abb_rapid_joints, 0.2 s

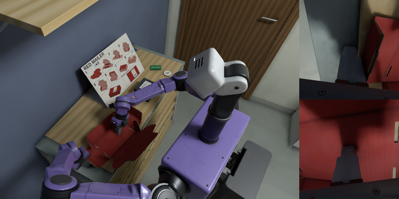R joints 68 23 93 86 54 80 40, 503 11 887, 2 29 -96, -1 -96 -29, 0. L joints 114 40 30 96 113 46 14, 504 245 885, 0 -21 -98, -2 -98 21, 0. Torso joints 824. Base. Camera 2 406 1927, 37 -52 -77, -80 -60 2
T_ROB_R: MoveAbsJ [67.7,23.2,93.3,85.9,54.5,79.8,39.6], vmax, fine, tool0;
T_ROB_R: g_MoveTo 0.0;
T_ROB_L: MoveAbsJ [114.3,39.7,29.7,95.8,113.0,46.5,13.8], vmax, fine, tool0;
T_ROB_L: g_MoveTo 0.0;
Set_torso [824.1];
Set_base [0.0,0.0,0.0];

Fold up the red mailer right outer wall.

T_ROB_R: MoveAbsJ [66.6,22.4,92.8,84.4,54.5,79.0,39.2], vmax, fine, tool0;
T_ROB_L: MoveAbsJ [113.8,38.3,30.4,95.7,113.0,46.2,15.3], vmax, fine, tool0;
Set_torso [823.2];
